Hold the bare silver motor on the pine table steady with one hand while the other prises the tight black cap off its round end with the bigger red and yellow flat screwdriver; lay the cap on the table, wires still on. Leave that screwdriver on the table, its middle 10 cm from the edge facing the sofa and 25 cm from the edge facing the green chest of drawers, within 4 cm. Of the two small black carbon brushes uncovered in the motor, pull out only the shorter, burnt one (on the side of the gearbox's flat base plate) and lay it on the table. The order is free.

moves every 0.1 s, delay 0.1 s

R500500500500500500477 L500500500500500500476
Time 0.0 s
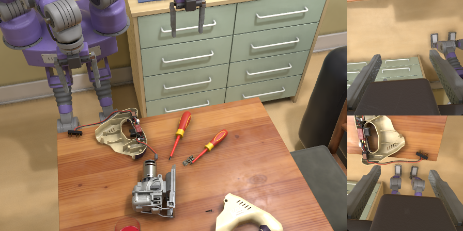C548 R431689451500600500403500477080e367606530 L509683511500600500403500477080e431597575

R503502497500500499500 L500503497499501500500
R507506493500501497500 L500507493498502500500
R513513486499503494500 L500516485496505500500
R520519478498504492500 L500527476493509500500
R528525471498505489500 L500535468491511501500
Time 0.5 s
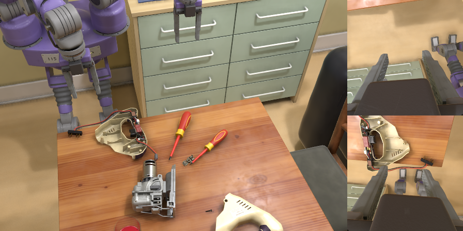C548 R435693447506600499402506480057e368608528 L509689506500600495401499483056e433597574

R534530465498506486500 L500539464489513501500
R536532462497506485500 L500540462489514500500
R537532462497507484500 L499540462489513500500
R537532461497507484500 L499541462488513501500
R536532461497507484500 L499541462488514501500
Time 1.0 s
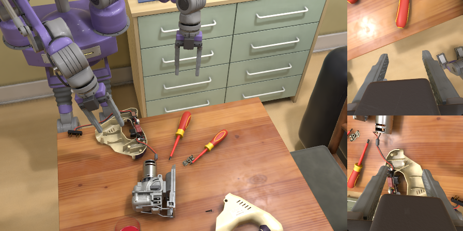C548 R454710427532595492405531491057e376619514 L509711486495597476400497508056e445600563

R533529465497506486500 L499538464489513500500
R528524470497505488500 L499534468490512500500
R521518477498504490500 L499526476492509501500
R514512484499503493500 L500517485495505500500
R508506492 L500508492498503500500
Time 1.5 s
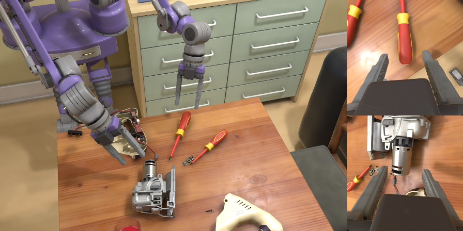C548 R469723410551585485414551498057e383636502 L508729469487591461404499529056e459610548

R503502498
R501500500500500499500
L500500501
hold
R502502500 L500502499
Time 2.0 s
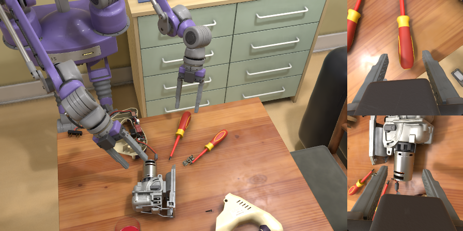C548 R471724409553583484415553499057e384639501 L508730468487591460405500531056e461611546

R504505501 L499505498
R507509501 L498511496
R509513501 L498516493
R511516501 L498517492
R511516500 L497516493
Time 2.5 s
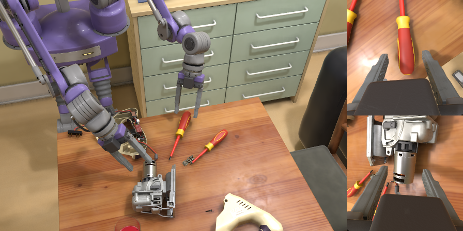C548 R474729409553584484415553498057e385641500 L508736465487591460405500531056e463614543

R510515499 L497514494
R508513498 L498513495
R507511498500499500500 L499510496
R506510498 L499506497500500500460
R505508499 L499503498500500500460
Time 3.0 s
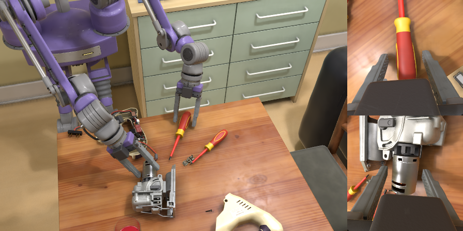C548 R479736408553584484415553498057e389649498 L506742462487591460405500531056e465618538

R504505499 L500501499500500500460
R502503500 L500500500500500500460
L500500500500500500469
hold
R500500499500500500460
R500500499500500500460
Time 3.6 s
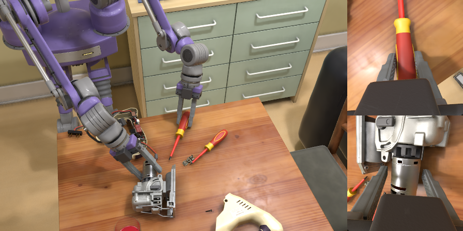C548 R480738408553583484415553498057e390652497 L506743462487591460405500531030e466619538

R500500500500500500460 L500499500
hold
hold
hold
R500500500500500500460
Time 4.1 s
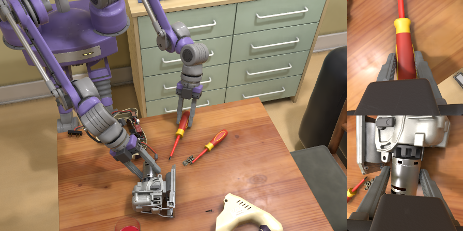C548 R480738408553584484415553498045e390652497 L506743462487591460405500531030e466619538

R500500500500500500490
R500500500500500500490 L500498500
R500500500500500500490 L500490500
L500479500
L500469501
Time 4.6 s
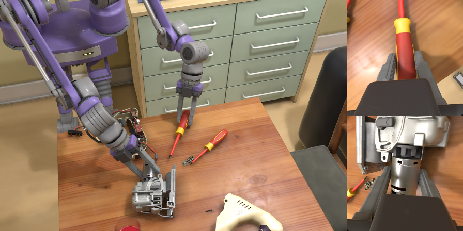C548 R480738408553583484415553498044e390652497 L506740462487591460405500531030e465618539

L500465501
L500471500
L500481500
L500491500
hold
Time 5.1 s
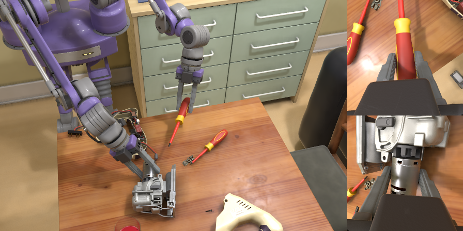C548 R480738408553583485415553497044e390652497 L506725462487591460405500531030e459610546

hold
L501499499500501500500
L503495497502504498500
L506488494504509496500
L509479487508515493500
L513472482510521490500
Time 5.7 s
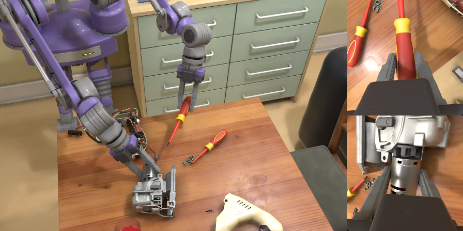C548 R480738408553583484416554497044e390652497 L508723461487592464407501538030e458610546

L513471479510523488500
L512473478509523487500
L510474476508524485500
L508475473507525484500
L505478471505525483500
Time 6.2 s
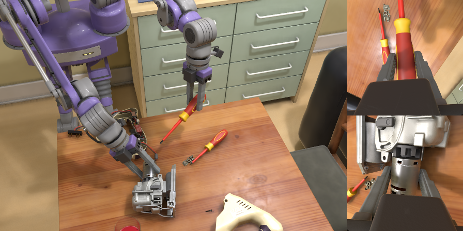C548 R480738408554583484416554497044e390652497 L514708449499599486433510574030e458614539

L502480471504525483500
L499482471502525483500
L496484472499525482500
L494486474497525483500
L492488476496524484500
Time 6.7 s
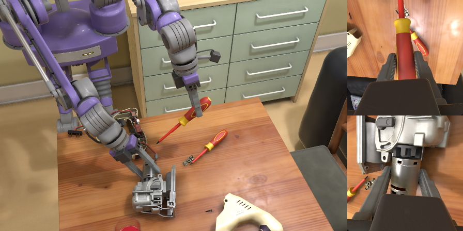C548 R480738408554583484416554497044e390652497 L515697433525596486481519596030e454616534

L491490477494524484500
L488491478493525484500
L487492480491525485500
L486494482489525486500
L486496485488525488500
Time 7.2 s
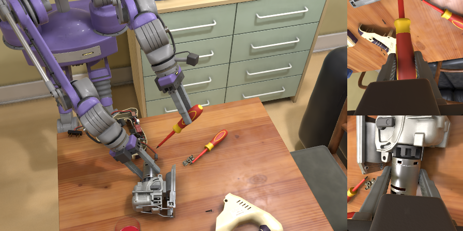C548 R480738408554583484416554497044e390652497 L509691421540582459534528590030e447611539

L486497487488524490500
L488500491489520492500
L491504494492514494500
L492508497496508497500
L493510499
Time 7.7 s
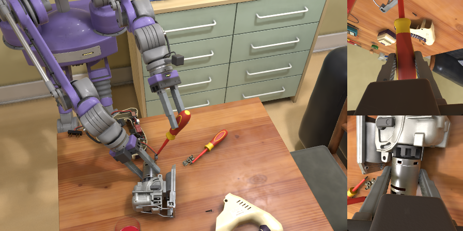C548 R480738408554583484416554497044e390652497 L502691415531564430570534562030e446608544

L495509500499501500500
L497506500
L499503500
hold
L500500500
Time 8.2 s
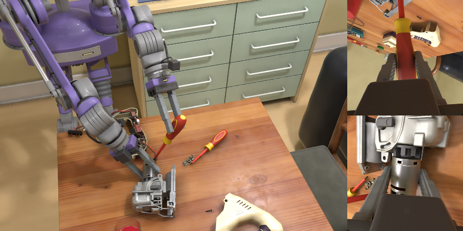C548 R480738408554583484416554497044e390652497 L500695414530562427572535560030e446608543

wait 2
L499501500
L499502499
L499503499
L498504500
L498504500
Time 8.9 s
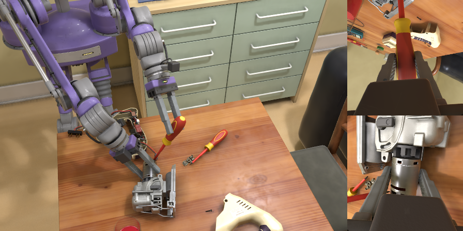C548 R480738408554583484416554497044e390652497 L499696414530562428572535560030e446609543

L498504500
L498504500
L498504500
L498503500
L499502500
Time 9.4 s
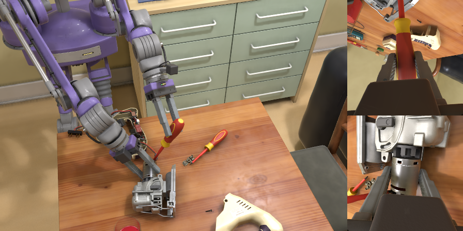C548 R480738408554583484416554497044e390652497 L498698414530562428572535560030e446609542

hold
hold
L500500500
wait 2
L500500498501500500500
L500500496502501500500
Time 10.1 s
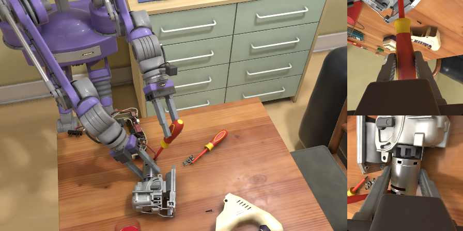C548 R480738408554583484416554497044e390652497 L498699414530562428572535560030e447609541

L500501493504502500500
L500501491506503500500
L499501489507503500500
L499501490507503501500
L499502490507504501500
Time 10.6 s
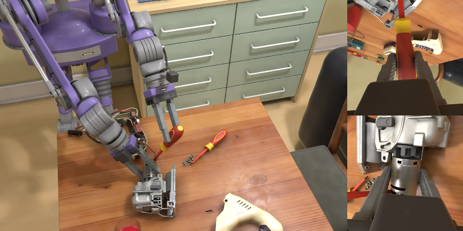C548 R480738408554583484416554497044e390652497 L498699410526570434575528560030e447611538

L500502490507504500500
L500502490507503500500
L499502490507503500500
L499503490507503500500
L499503491506503500500
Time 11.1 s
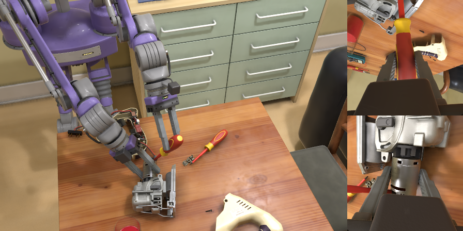C548 R480738408554583484416554497044e390652497 L497700404522579443579520558030e449616532

L499502494504503501500
L500501497502502501500
L501500498501500500500
L500499499
hold
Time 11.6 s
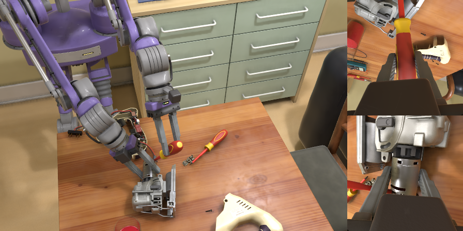C548 R480738408554583484416554497044e390652497 L497701401520583447581517557030e451620528

hold
L501498500
L503495498
L505490497
L508486497501499500500
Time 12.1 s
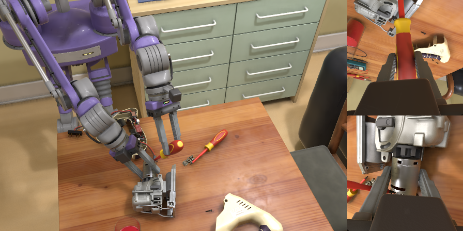C548 R480738408554583484416554497044e390652497 L498700401520583447580517557030e451620528

L512485503503494501500
L517486512504487503500
L521491523506480506500
L524497531509474508500
L529502534509471509500
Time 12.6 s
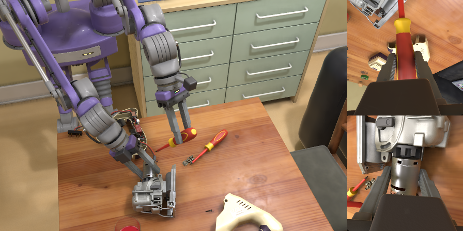C548 R480738408554583485416554497044e390652497 L507693408525588460564517575030e452621528

L532505533508471510500
L533508532507471511500
L534511530506471511500
L535513529504472512500
L534515527503472512500
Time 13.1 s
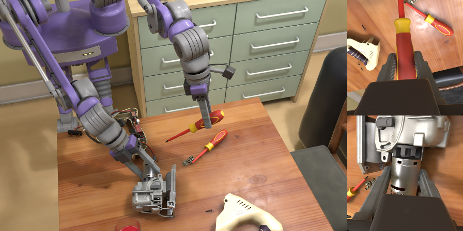C548 R480738408554583484416554497044e390652497 L525698425521597486510512599030e460627525

L534517526502471512500
L533519523500471513500
L531520521498473512500
L529520518497474511500
L528522515496473511500
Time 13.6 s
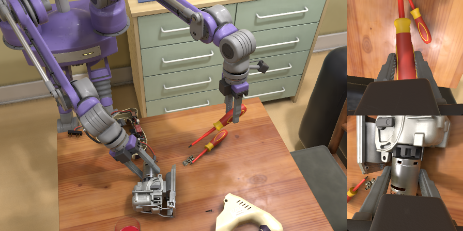C548 R480738408554583484416554497044e390652497 L543708438502600492456508589030e475639524

L529524514495472511500
L529526512493471510500
L527527509491471510500
L526527505490472509500
L525528502490472507500
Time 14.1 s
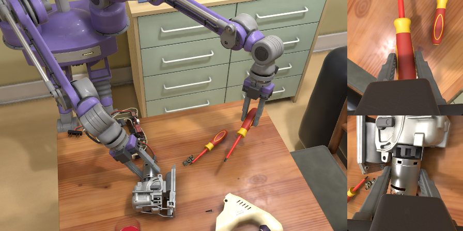C548 R480738408554583484416554497044e390652497 L558722444490597477415503552030e487649528

L523528501490473506500
L520527500491477505500
L514526499494485503500
L508523499497492501500
L503518499499496500500
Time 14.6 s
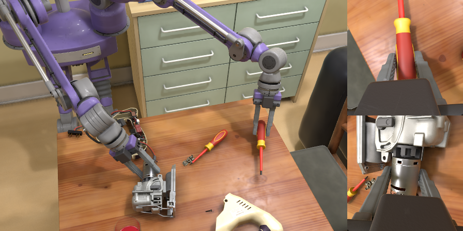C548 R480738408554583484416554497044e390652497 L569737444494591459401500514030e493654531

L500513500
L499509500
L499506500500500500518
L500502500
hold
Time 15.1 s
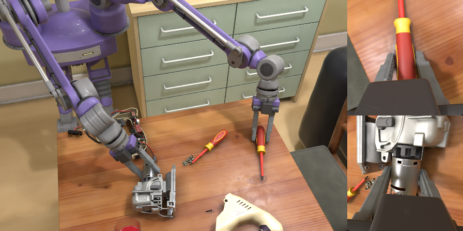C548 R480738408554583484416554497044e390652497 L569743444495591458401500511041e494656531

hold
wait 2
L500493500
L499485500
L497477499
L491472498501500500500
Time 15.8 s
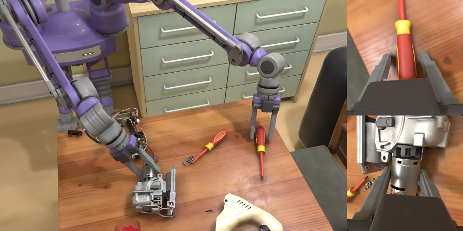C548 R480738408554583484416554497044e390652497 L569740444495591458401500511048e493655531

L477474495502499500500
L463479493504498500472
L455484491505498500500
L451489490505498500500
L448491490505497500500
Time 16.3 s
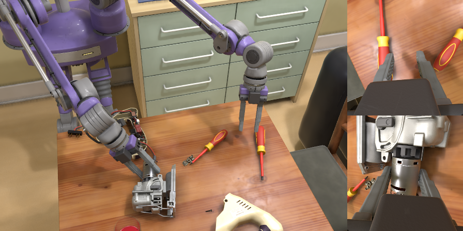C548 R480738408554583485416554497044e390652497 L554727441496593463400499509029e483639531

L446492490506497500500
L447494490506498500500
L449496490505498500500
L448498490505497500500
L446500490506497500500
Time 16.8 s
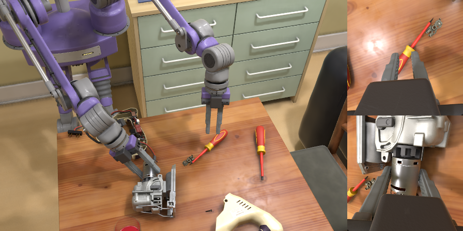C548 R480738408554583485416554498044e390652497 L525723436498596472400500504020e468626530

L447502490506498500500
L449503490505498500500
L449505490505498500500
L450507490505498500500
L460510492504498500500
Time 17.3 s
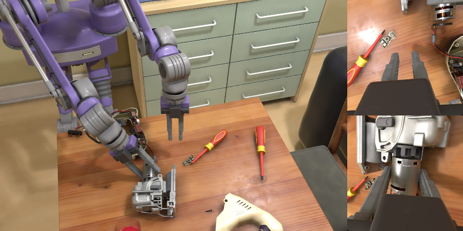C548 R480738408554583485416554497044e390652497 L496725431500598482400500499020e456622527

L473512495
L485511497
L493509498500500501500
hold
L499501499
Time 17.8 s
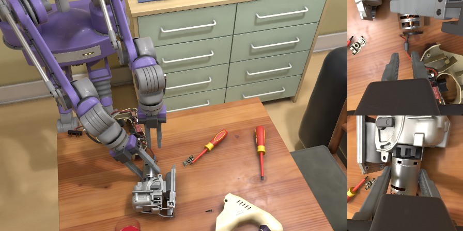C548 R480738408554583484416554497044e390652497 L482730428501599486400500497020e451624524

hold
hold
L500503500
L500507500
L500513499
L500517498
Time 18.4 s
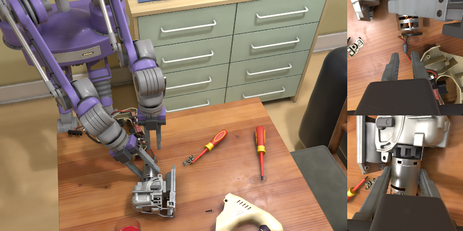C548 R480738408554583484416554497044e390652497 L482732428500599486400500497020e451625524

L500517498
L500516498500499500500
L500515498
L500514499
L500510499
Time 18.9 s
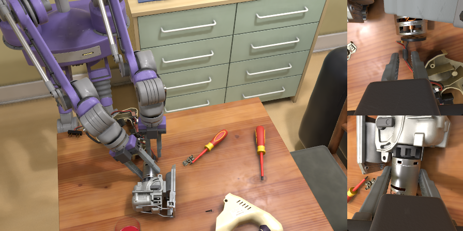C548 R480738408554583484416554497044e390652497 L482741427500599486400500496020e453629520

L500506499
hold
hold
L500500500500500500488
hold
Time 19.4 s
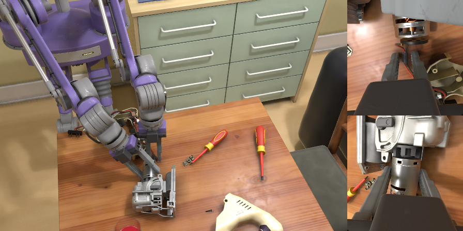C548 R480738408554583484416554497044e390652497 L482744427500599486400500496020e453631519

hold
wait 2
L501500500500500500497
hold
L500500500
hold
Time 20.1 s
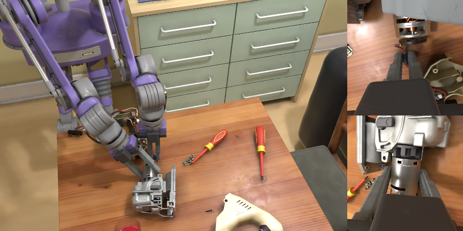C548 R480738408554583484416554497044e390652497 L482744427500599486400500496009e453631519

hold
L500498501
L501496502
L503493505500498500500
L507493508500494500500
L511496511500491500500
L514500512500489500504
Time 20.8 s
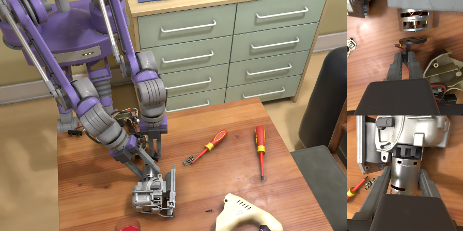C548 R480738408554583484416554497044e390652497 L483741429501599486400500492010e453629520

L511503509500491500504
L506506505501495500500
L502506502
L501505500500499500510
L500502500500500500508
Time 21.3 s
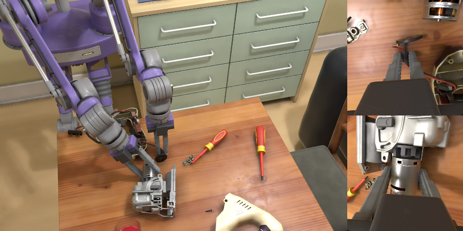C548 R480738408554583484416554497044e390652497 L488743433502599487402500480012e454628521

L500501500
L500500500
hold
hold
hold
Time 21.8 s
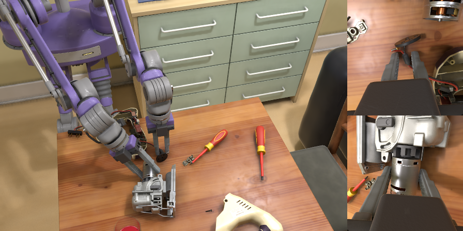C548 R480738408554583484416554497044e390652497 L488744433503599487402500480020e455629521

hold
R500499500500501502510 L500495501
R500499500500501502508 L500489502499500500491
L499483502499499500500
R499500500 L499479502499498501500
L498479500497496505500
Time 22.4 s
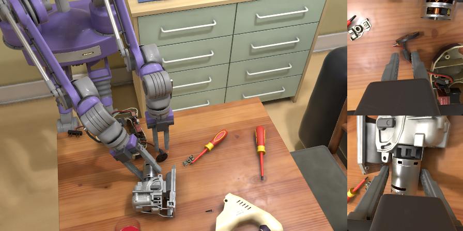C548 R480738408553583484416553498052e390652497 L488738433502599486402499479013e454626523

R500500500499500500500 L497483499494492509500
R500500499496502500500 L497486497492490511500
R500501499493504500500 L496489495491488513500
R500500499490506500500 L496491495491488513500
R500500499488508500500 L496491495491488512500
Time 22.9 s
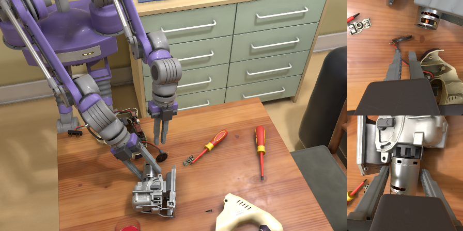C548 R480738408552582476415553497052e390649499 L486730432487595472410477463011e455621529

R500499500487508500500 L497491495491488513500
R500499500488508500500 L496491495490488514500
R500499500491506499500 L496491494490488514500
R500499500494503499460 L496492495490488513500
R500500499497502500460 L497493495491488513500
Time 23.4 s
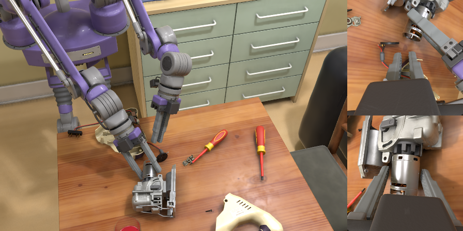C548 R480738408548574453416553498052e392642504 L484725429474583452429449451011e457619532

R500500500499501501460 L496493495491488513500
R500500500500500500460 L496494494491488513500
R500500500500500500490 L497494494491488513500
R500500500500500500490 L497494495490488513500
R500500499501500500490 L496494495490488513500
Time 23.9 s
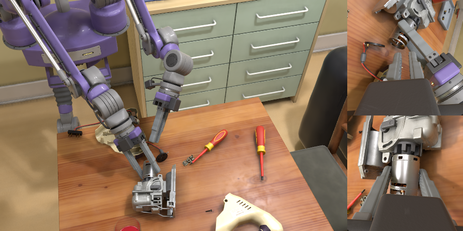C548 R480738408547573451415553498044e392642504 L482721426469566432457426448011e459618534

R500498499503500501500 L496495495491488513500
R500495498505500501500 L497495494491488513500
R500493497507500501500 L497495494491488513500
R500491497508500501500 L497496494491489512500
R499490496509500501500 L497499492493491510500
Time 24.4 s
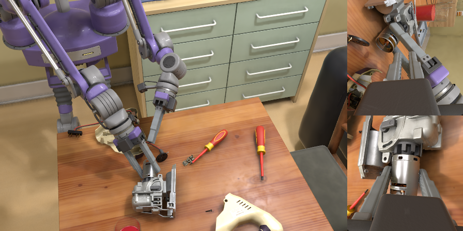C548 R480736407547577457415553501044e391642504 L480718423473545415489411457011e460620532

R499490496509500501500 L498501490495493508500
R500490496509501501500 L499503487497496504500
R500490496508501501500 L500505486
R500490495508501501500 L500505489
R500490495508501501500 L499503493500500500500
